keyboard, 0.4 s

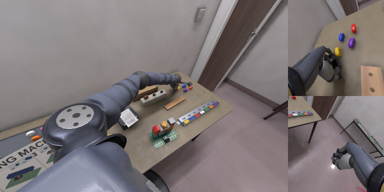R 500 335 -98, 0 100 0, 72 0 70, 0, tips 16 43 123, 24 52 125, 6 49 125, -10 42 60, -22 40 55. L 276 595 640, 0 100 0, -39 0 -92, 15, tips 17 -25 107, 17 -67 107, 6 -44 66, -10 -41 59, -22 -40 53. Base. Head 46 46. Camera 600, 0 72 70, 100 0 0

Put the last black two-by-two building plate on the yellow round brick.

L> r83 e12 x15 thumb 0 -2 0 index 0 2 0 middle 0 -1 -1 ring 0 -1 -2 little 0 0 -1
